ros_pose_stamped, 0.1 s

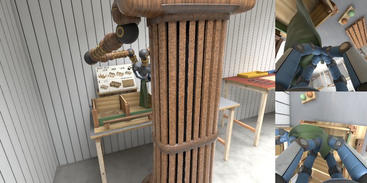R 539 -46 356, 40 -26 -88, -63 62 -47, 1, tips 0 -11 180, 12 3 181, 1 10 183, -11 -4 181. L 649 -45 357, -3 -44 -90, 100 4 -5, 5, tips 0 13 174, 13 1 173, 0 -11 172, -10 4 172. Base. Camera -782 474 683, 91 -28 -30, -31 -95 -7
right_pose: {position: {x: 0.5392, y: -0.0461, z: 0.3560}, orientation: {x: -0.387, y: 0.888, z: -0.207, w: 0.136}}
right_gripper: {position: 0.0010}
right_thumb: {thumb_x: 0.0000, thumb_y: -0.0106, thumb_z: 0.1796}
right_index: {index_x: 0.0121, index_y: 0.0031, index_z: 0.1809}
right_middle: {middle_x: 0.0008, middle_y: 0.0100, middle_z: 0.1826}
right_ring: {ring_x: -0.0113, ring_y: -0.0037, ring_z: 0.1811}
left_pose: {position: {x: 0.6492, y: -0.0454, z: 0.3570}, orientation: {x: 0.672, y: 0.706, z: -0.173, w: 0.142}}
left_gripper: {position: 0.0049}
left_thumb: {thumb_x: 0.0000, thumb_y: 0.0132, thumb_z: 0.1737}
left_index: {index_x: 0.0130, index_y: 0.0009, index_z: 0.1729}
left_middle: {middle_x: 0.0001, middle_y: -0.0113, middle_z: 0.1723}
left_ring: {ring_x: -0.0103, ring_y: 0.0044, ring_z: 0.1722}
base: {forward: 0.0000, left: 0.0000, turn_left: 0.000}

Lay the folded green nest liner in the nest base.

right_pose: {position: {x: 0.5395, y: -0.0431, z: 0.3567}, orientation: {x: -0.391, y: 0.881, z: -0.237, w: 0.121}}
right_gripper: {position: 0.0000}
right_thumb: {thumb_x: 0.0000, thumb_y: 0.0230, thumb_z: 0.1550}
right_index: {index_x: -0.0373, index_y: 0.0000, index_z: 0.1392}
right_middle: {middle_x: -0.0004, middle_y: -0.0415, middle_z: 0.1388}
right_ring: {ring_x: 0.0365, ring_y: 0.0004, ring_z: 0.1394}
left_pose: {position: {x: 0.6496, y: -0.0444, z: 0.3561}, orientation: {x: 0.627, y: 0.728, z: -0.222, w: 0.168}}
left_gripper: {position: 0.0000}
left_thumb: {thumb_x: 0.0000, thumb_y: -0.0057, thumb_z: 0.1600}
left_index: {index_x: -0.0166, index_y: -0.0001, index_z: 0.1499}
left_middle: {middle_x: -0.0001, middle_y: 0.0181, middle_z: 0.1495}
left_ring: {ring_x: 0.0171, ring_y: 0.0000, ring_z: 0.1500}
base: {forward: 0.0000, left: -0.0001, turn_left: 0.000}
